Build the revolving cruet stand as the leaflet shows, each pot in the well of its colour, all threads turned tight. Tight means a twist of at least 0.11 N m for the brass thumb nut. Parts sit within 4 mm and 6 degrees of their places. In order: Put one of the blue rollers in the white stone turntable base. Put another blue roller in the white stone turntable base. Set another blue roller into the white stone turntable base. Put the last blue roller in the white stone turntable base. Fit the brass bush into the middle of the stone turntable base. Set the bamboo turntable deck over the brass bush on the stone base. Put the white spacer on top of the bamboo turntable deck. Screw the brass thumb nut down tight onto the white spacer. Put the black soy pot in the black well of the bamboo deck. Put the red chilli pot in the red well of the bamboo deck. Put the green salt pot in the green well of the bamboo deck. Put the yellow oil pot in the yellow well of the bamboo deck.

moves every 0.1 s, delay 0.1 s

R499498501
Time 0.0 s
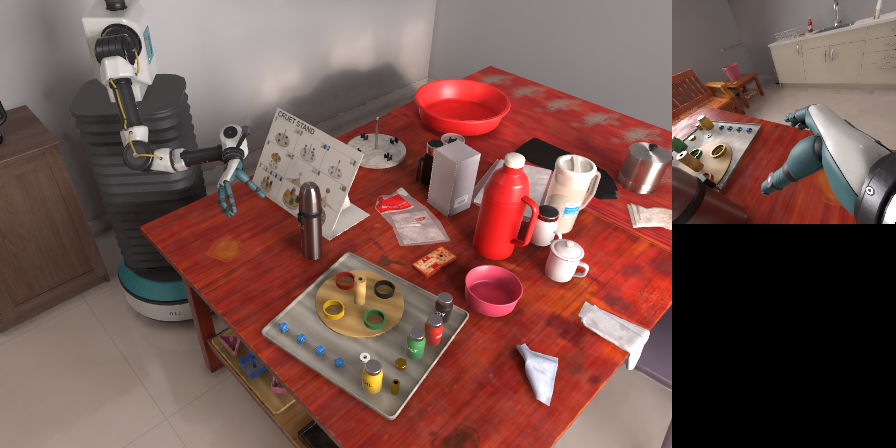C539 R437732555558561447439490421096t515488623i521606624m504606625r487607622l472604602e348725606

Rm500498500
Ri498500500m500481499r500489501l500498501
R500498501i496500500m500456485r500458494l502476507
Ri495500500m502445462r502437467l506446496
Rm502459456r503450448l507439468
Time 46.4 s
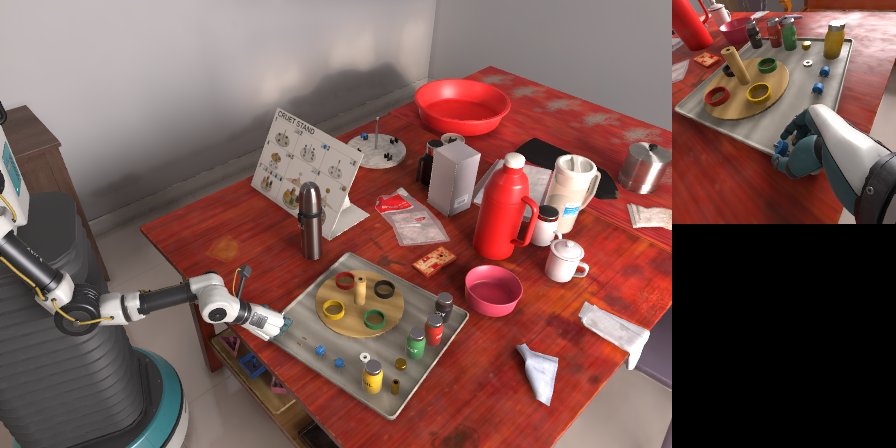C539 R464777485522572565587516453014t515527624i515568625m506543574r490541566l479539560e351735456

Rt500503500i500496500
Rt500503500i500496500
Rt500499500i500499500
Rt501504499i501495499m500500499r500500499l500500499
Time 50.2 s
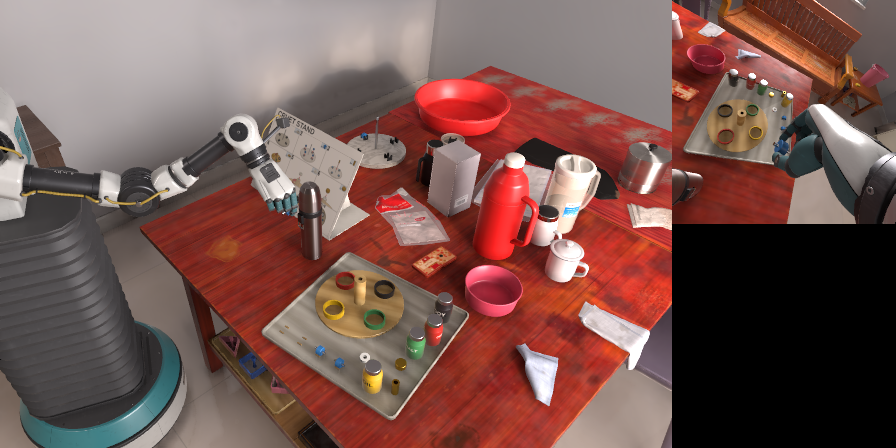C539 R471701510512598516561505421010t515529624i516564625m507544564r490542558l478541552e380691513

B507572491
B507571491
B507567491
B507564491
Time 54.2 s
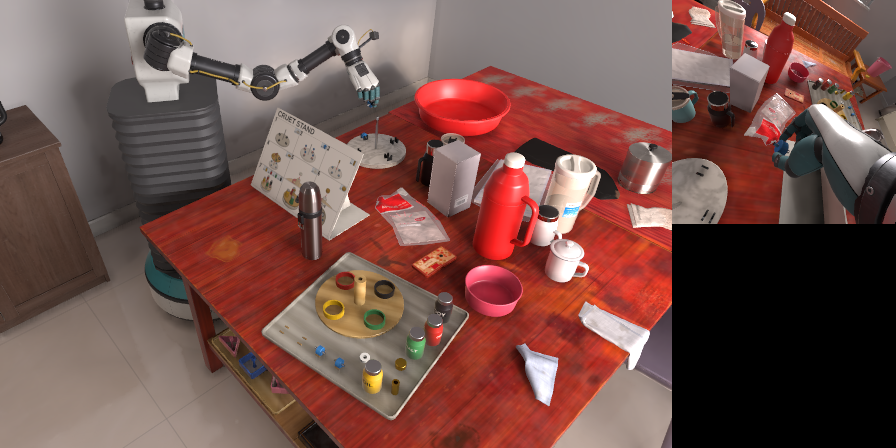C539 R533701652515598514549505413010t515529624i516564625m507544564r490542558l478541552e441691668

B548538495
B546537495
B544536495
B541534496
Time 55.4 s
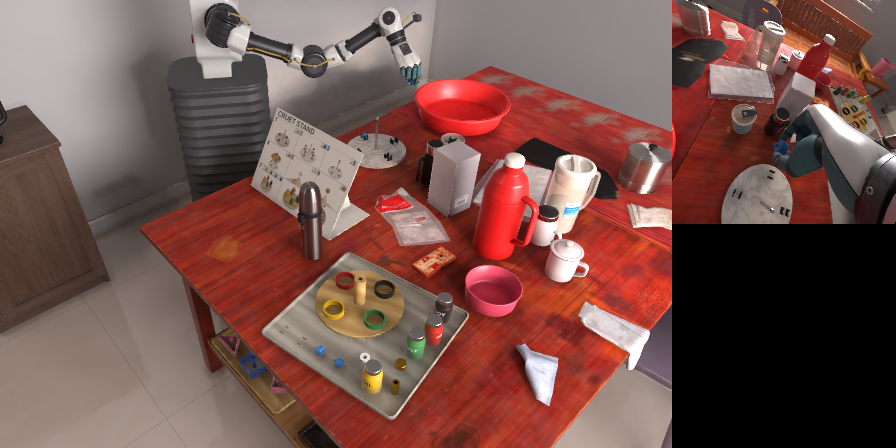C539 R571701693515598514546505412010t515529624i516564625m507544564r490542558l478541552e480691712

B518515498
Rt500506499 B515512498
B511509499
B508506499
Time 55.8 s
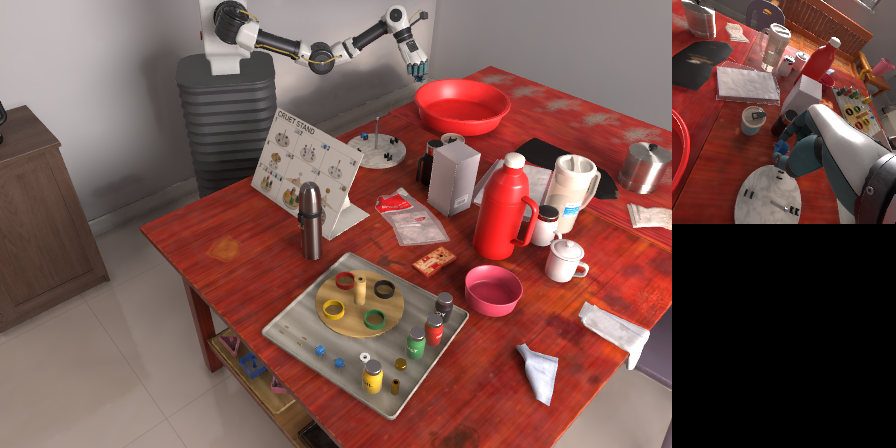C539 R576701699515598514546505411010t515529624i516563625m507544564r490542558l478541552e486691719

B504504499
hold
hold
hold
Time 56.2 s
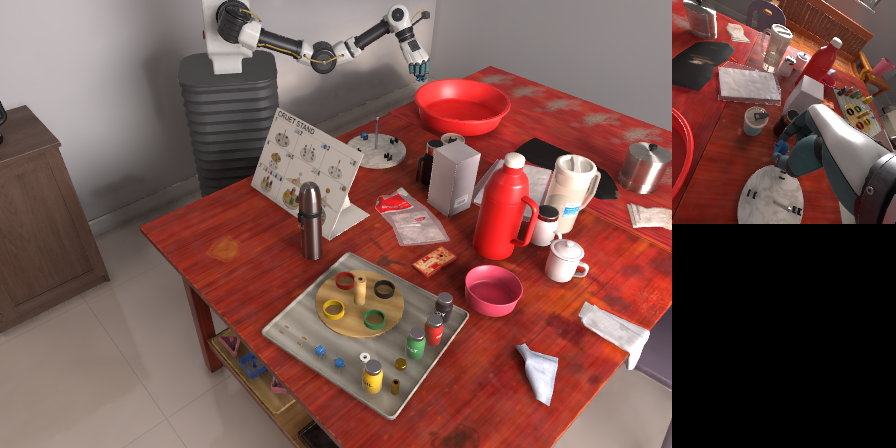C539 R578701700515598514546505411010t515529624i516563625m507544564r490542558l478541552e488691721

hold
hold
R496511504499500501500
R492525507498500502500
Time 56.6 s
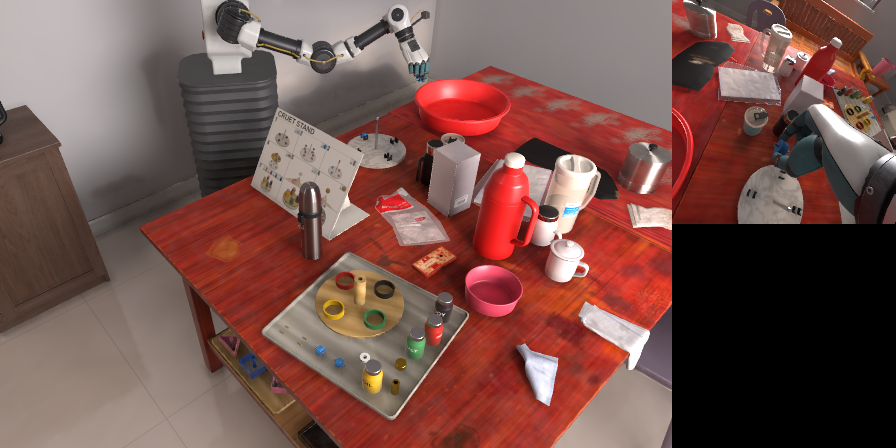C539 R578701700515598514546505411010t515529624i516563625m507544564r490542558l478541552e488691722

R487541511497500504500
R486548513496500504500
R485553514496500505500
R485555515496500505500
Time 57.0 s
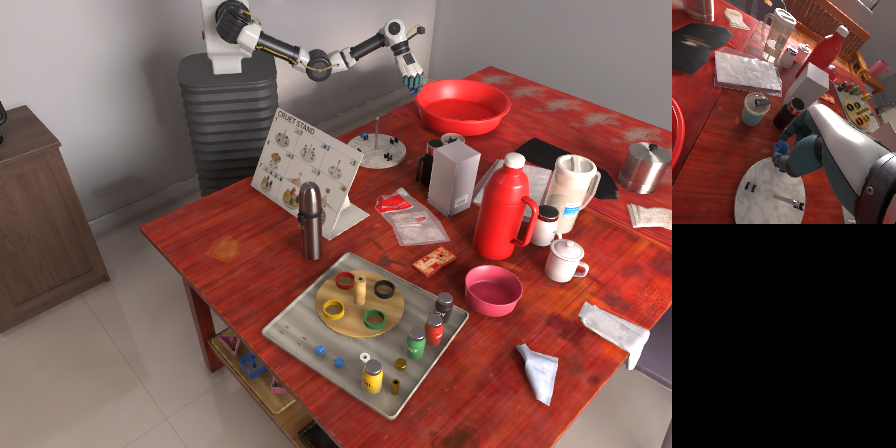C539 R573718704510599509545504411010t515529624i516563625m507544564r490542558l478541552e484700724

R484554514496501505500
R484554514496500504500
R485554513496500504500
R485555514496500504500
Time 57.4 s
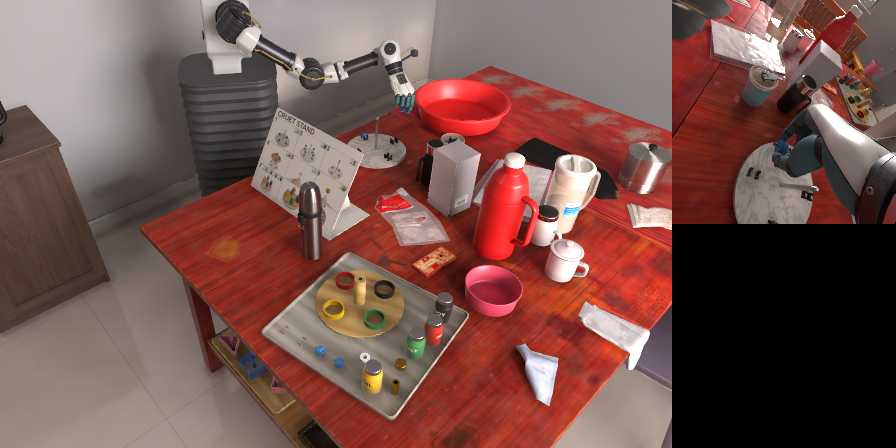C539 R567740709504600504545502411010t515529624i516563625m507544564r490542558l478541552e476710728

R486552513496500504500
R487549512497500504500
R491539509498500503500
R494527505
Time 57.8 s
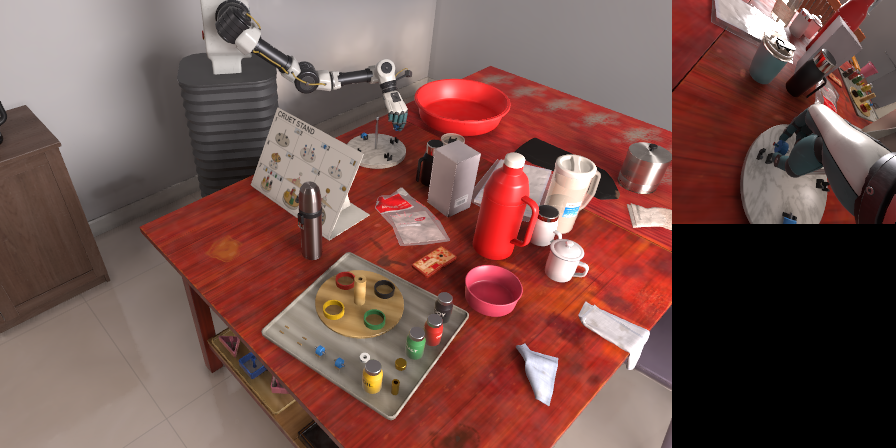C539 R562761714498600499545500411010t515529624i516563625m507544564r490542558l478541552e471715731

R497513502
hold
hold
hold
hold
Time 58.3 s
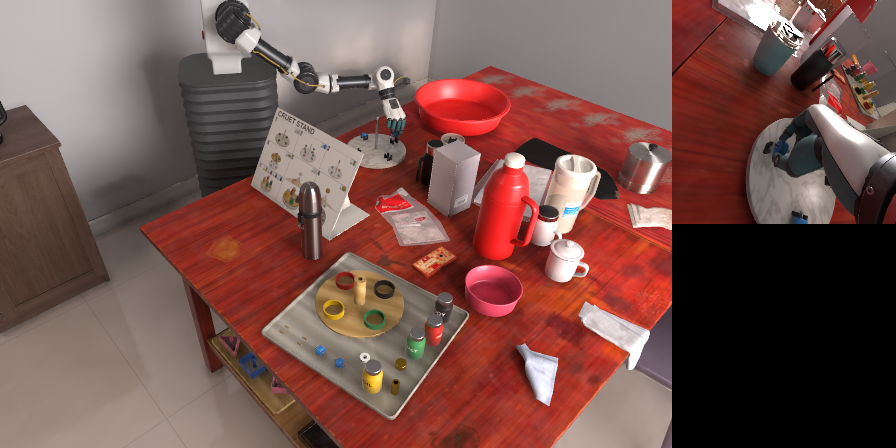C539 R561766714497600499545500411010t515529624i516563625m507544564r490542558l478541552e470716732

R499502500
R499506499
R499510499
R499510500
R499510501
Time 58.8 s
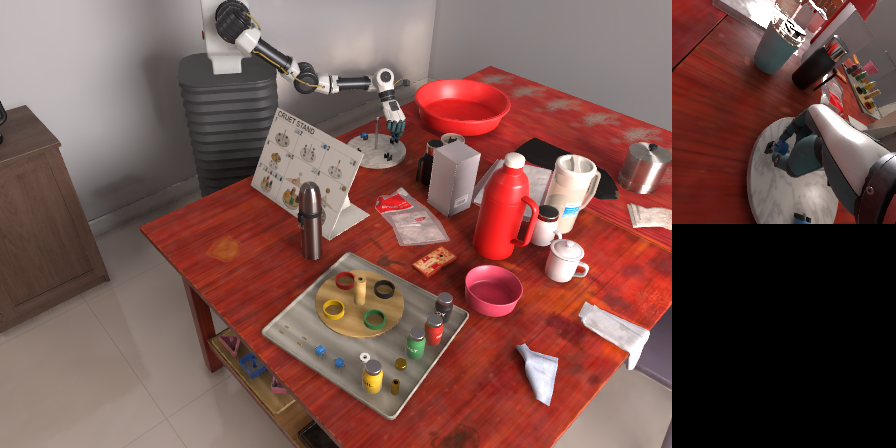C539 R561769714497600499545500411010t515529624i516563625m507544564r490542558l478541552e471716731

R499508501
R498505500
hold
hold
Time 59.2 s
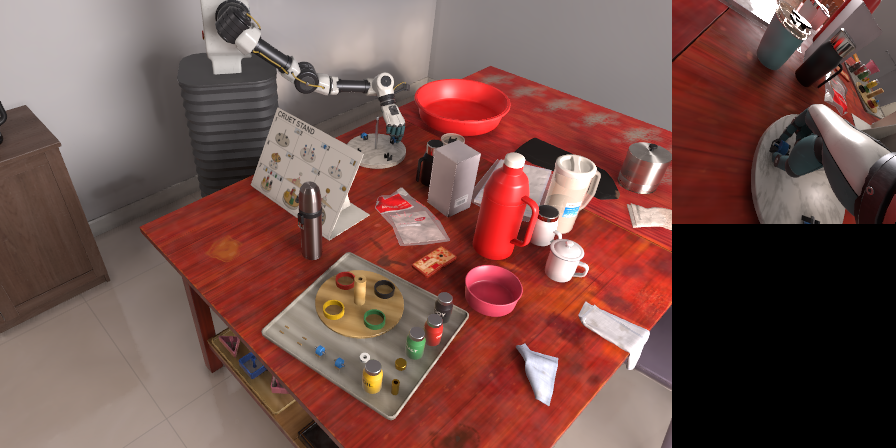C539 R561773714497600499545500411010t515529624i516563625m507544564r490542558l478541552e471715731

R499498501
hold
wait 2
Rt500504499i500497499
Rt500499500i500499500
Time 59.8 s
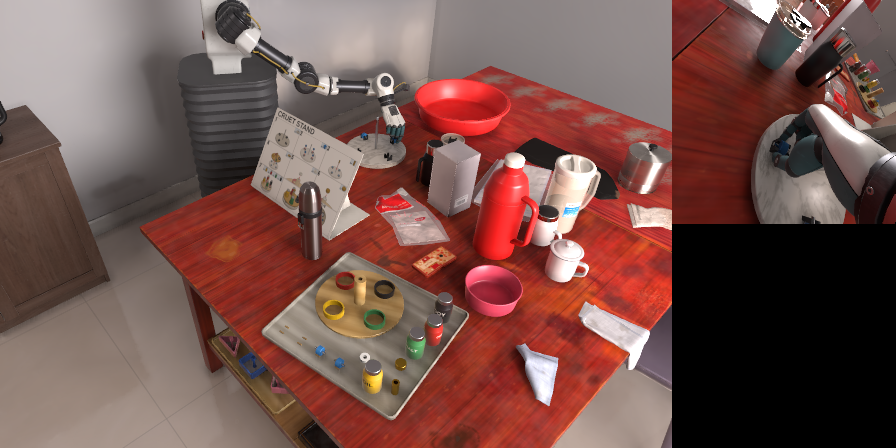C539 R561773714497600499545500411010t515529624i516563625m507544564r490542558l478541552e471716731

Rt500498500i500502500
R499496500t500496500i500504500
R499487501t500496500i500505500
R499476500m500500502r500499502l500499501
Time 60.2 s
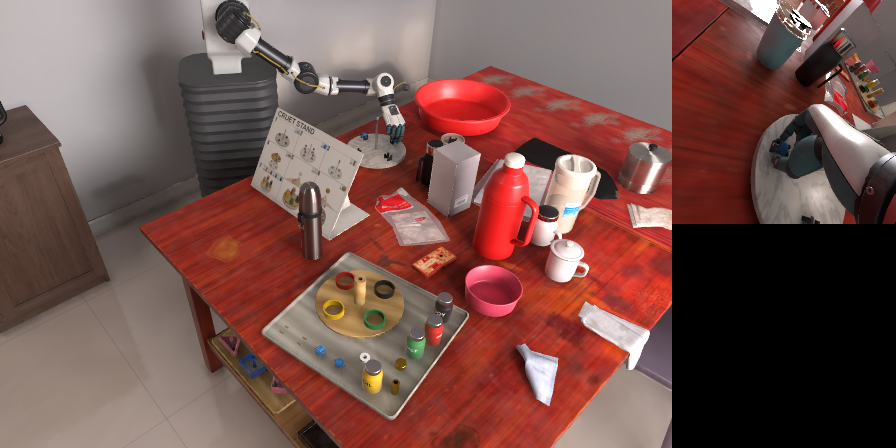C539 R561773714497600499545500411015t515526624i515567625m507544564r490542558l478541552e471716731

R502462500500500499500t500498500i500503500m500499505r500500502l500499504
R504452497500499498500m500500506r501497504l500499503
R510445495501499497500m500500506r501498504
R513445492502498496500m500500505r500498503l501500502
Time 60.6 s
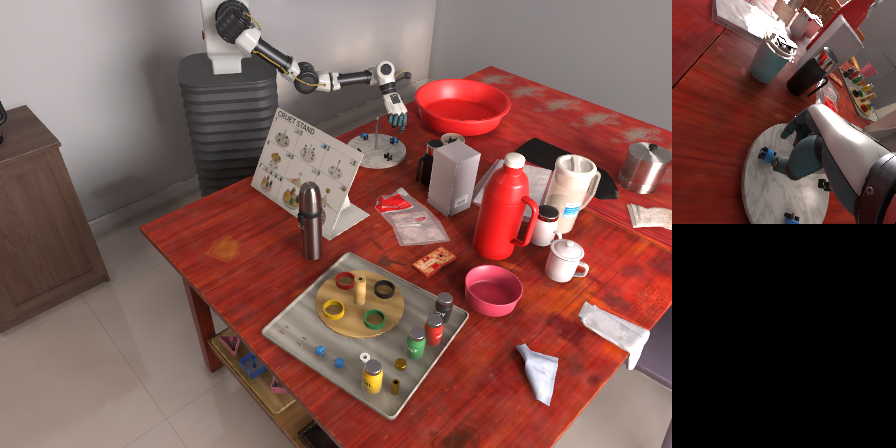C539 R563758713499600499545500411019t515523624i515570625m507544569r490540561l478540555e471716731

R517445490502498495500r500500502
R517445490502497495500r500500502
R517446491503497495500m499500501l500500502
R517444490503497495500r500501501
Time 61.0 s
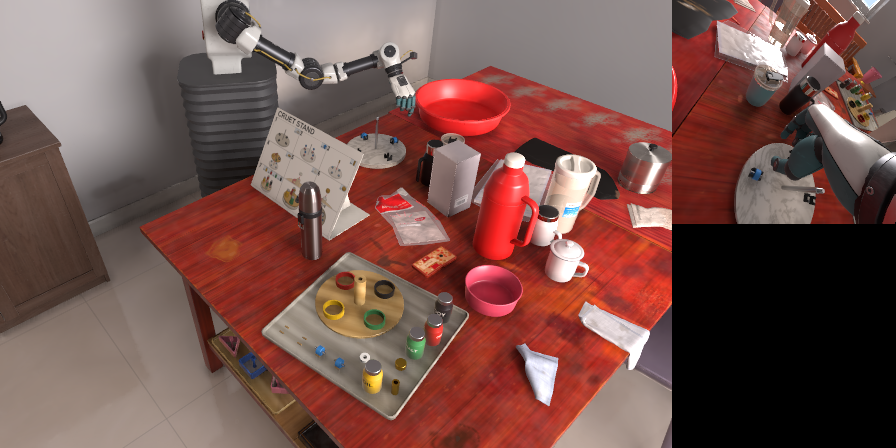C539 R570737709505600502548500412019t515523624i515571625m507544573r490539564l479540557e476710729

R516446490503498495500m500500501r500501501
R517445490503498495500l500500501
R516447491503497495500
R515451492502497495500r500500501l500499501
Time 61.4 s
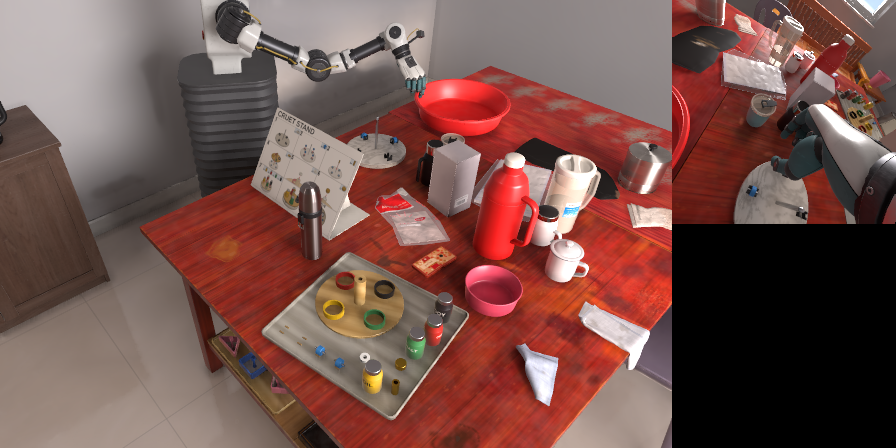C539 R577716705512599507551500414019t515523624i515571625m506544574r490540565l478540559e483701726

R511462493502498496500
R507473495
R503486498
R500493500
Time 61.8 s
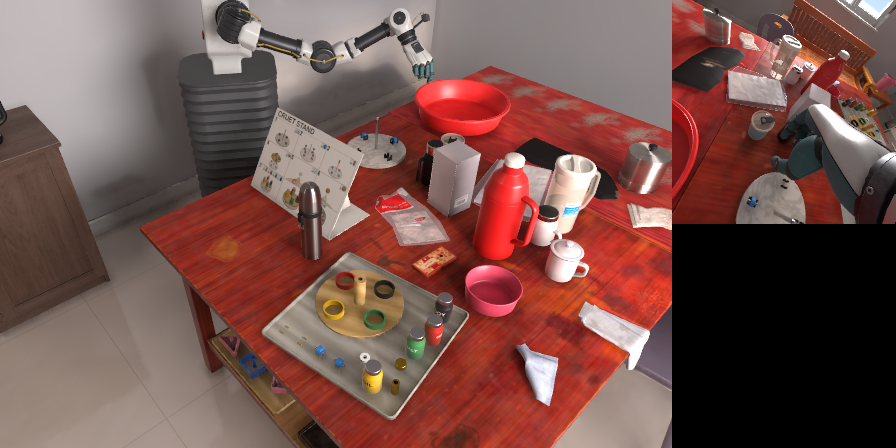C539 R582703703516598510553500415019t515523624i515571625m506544574r490540566l478539560e488691723

hold
hold
hold
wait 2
B499499500
